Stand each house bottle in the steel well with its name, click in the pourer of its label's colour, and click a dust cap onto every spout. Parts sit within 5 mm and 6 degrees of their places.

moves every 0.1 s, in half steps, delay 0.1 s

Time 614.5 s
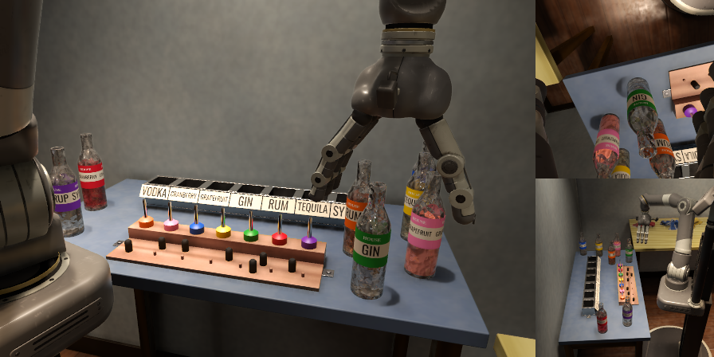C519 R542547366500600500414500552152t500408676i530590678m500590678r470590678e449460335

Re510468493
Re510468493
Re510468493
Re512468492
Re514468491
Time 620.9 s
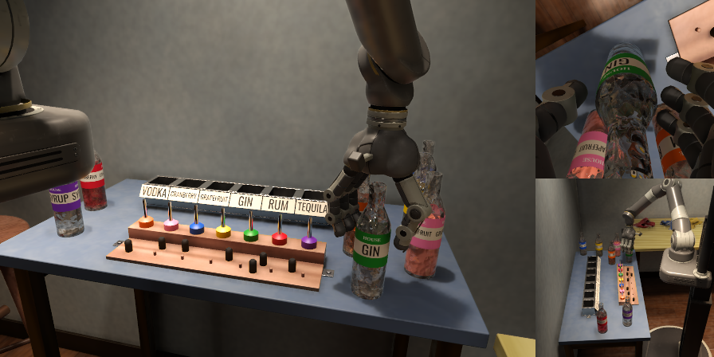C519 R547574394500600500427500569073t500450676i530547678m500547678r470547678e493440343

Rt500512500i500488500m500488500r500488500
Rt500512500i500488500m500501500r500488500
Rt500500499i500488500r500488500
Rt500504499i500501500m500496499r500501500
Rt500510497i500500499m500488498r500500499
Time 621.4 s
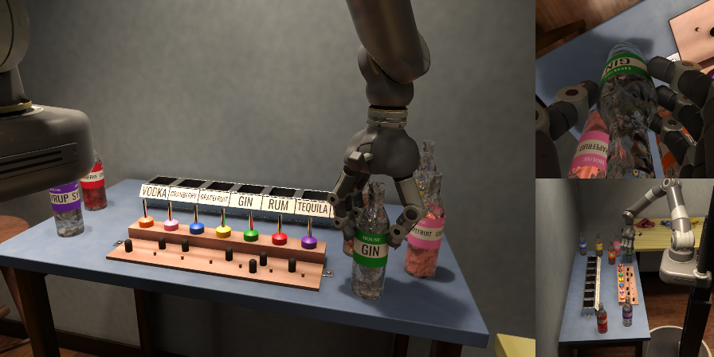C519 R547573394500600500427500569054t500463677i530528678m500541678r470528678e493439343

Rt500520495i500497498m500485498r500497498
Rt500522494i500493498m500485498r500493498
R500490500t500521494i500493498m500482497r500493498
R500472500t500520494i500493499m500479496r500493499
R500466500i500493498m500477495r500493498
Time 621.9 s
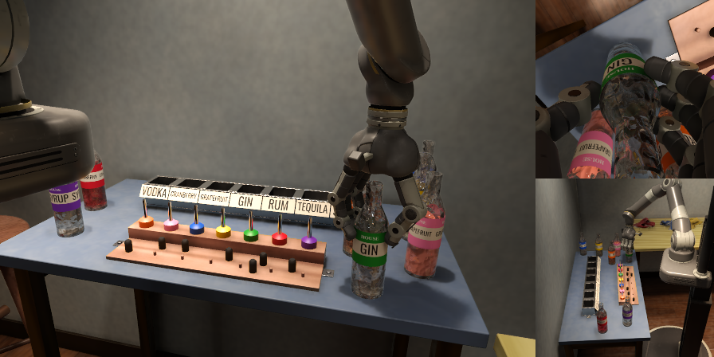C519 R547573394499600500428500569051t500467675i530527677m500541679r470527677e493439343

R497478499
R497492499500502500500t500520494m500478495
hold
R500496500
R497486505
